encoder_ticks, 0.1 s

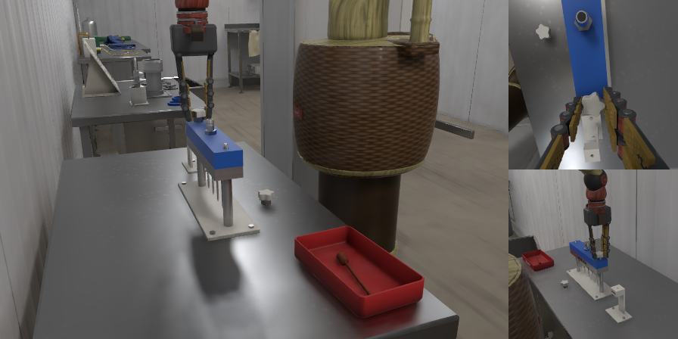R joints -20 16 38 96 0 29 113, 511 175 185, 0 0 -100, 100 -4 0, 31. Torso joints 385. Camera 689 1181 389, -28 -91 -32, -96 30 -2
1820,2233,2486,3142,2045,2379,3329,31,385

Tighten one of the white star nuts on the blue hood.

1819,2230,2488,3143,2045,2374,3648,28,385
